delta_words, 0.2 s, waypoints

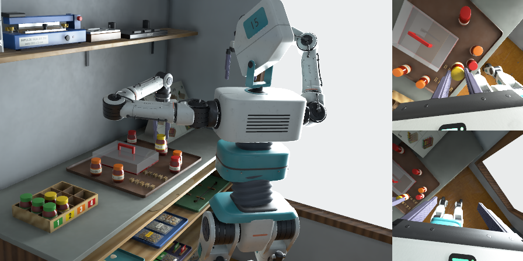R 244 401 1963, 0 100 0, 97 0 24, 128. L -108 651 1751, 0 100 0, 96 0 29, 40. Base. Camera 1679, 3 33 94, 100 -8 0

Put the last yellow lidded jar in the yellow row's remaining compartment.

R right 0 tipaway 0 L left 39 up 1 near 37 tipaway 0 close 40 B500500500
